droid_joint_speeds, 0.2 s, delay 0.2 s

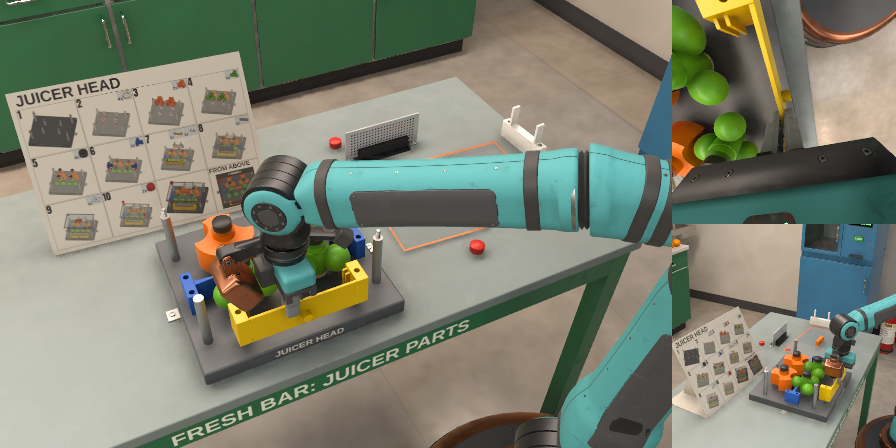R joints -47 -13 117 0 76 -41, 370 332 98, 0 0 -100, -100 4 0, 4. Base. Camera -253 559 884, 66 -32 -68, -45 -89 -1

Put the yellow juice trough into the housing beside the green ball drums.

[0.00, 0.01, 0.04, 0.00, -0.05, 0.00, 1.00, 0.000, 0.000, 0.00]
